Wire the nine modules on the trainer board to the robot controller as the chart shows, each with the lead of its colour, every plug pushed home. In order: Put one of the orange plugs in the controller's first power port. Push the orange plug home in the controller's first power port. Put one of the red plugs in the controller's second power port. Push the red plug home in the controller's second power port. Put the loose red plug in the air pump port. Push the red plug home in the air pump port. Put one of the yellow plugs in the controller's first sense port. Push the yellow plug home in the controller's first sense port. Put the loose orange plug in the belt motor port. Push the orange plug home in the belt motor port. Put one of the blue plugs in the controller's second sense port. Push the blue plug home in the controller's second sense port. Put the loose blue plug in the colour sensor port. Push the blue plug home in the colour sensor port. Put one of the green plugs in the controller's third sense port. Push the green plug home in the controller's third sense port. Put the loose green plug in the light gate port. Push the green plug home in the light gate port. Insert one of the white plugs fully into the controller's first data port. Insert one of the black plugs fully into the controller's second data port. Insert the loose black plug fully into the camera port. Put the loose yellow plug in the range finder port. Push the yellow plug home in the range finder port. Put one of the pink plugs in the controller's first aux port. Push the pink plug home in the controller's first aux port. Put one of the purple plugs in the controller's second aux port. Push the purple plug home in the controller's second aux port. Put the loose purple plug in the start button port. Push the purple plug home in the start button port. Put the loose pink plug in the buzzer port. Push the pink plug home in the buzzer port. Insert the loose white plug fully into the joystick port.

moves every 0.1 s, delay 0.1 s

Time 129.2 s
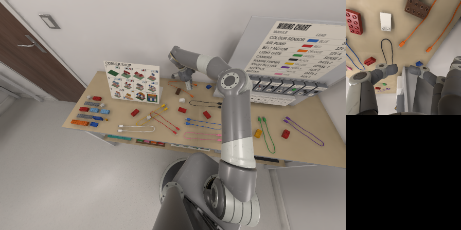C562 R535672407543590500512494599024t500475658i530623658m500522660r470625657e555584325 E538562

R506523501
R505514499501500500500
R503506499
hold
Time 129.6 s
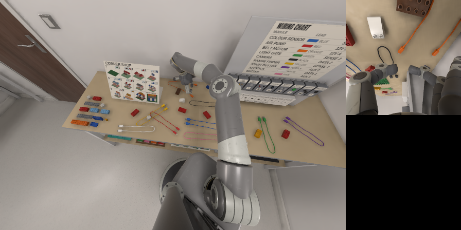C562 R537683408544590496521494598024t500475658i530623658m500522660r470625657e553593328 E538562

R500500500500500500500
hold
R500499498
R499495492
R498490484
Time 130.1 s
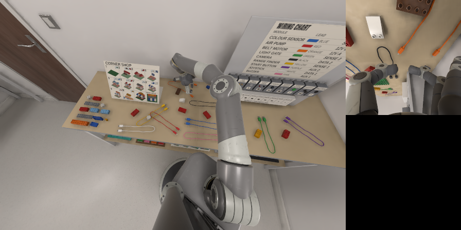C562 R537684408544590496521493598024t500475658i530623658m500522660r470625657e553592328 E538562

R496481472
R494473460
R493466448500500500500e526456478
R492462441500500500500e526455474
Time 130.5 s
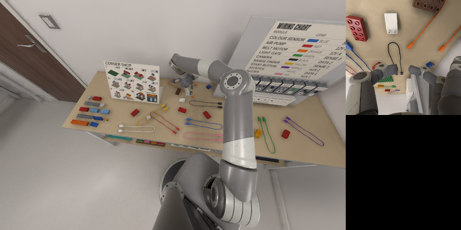C562 R535676396544590497521493598024t500475658i530623658m500522660r470625657e560580323 E538562

R491460439e520455470
R491460439499501500500e515458469
R492464445
R494470453
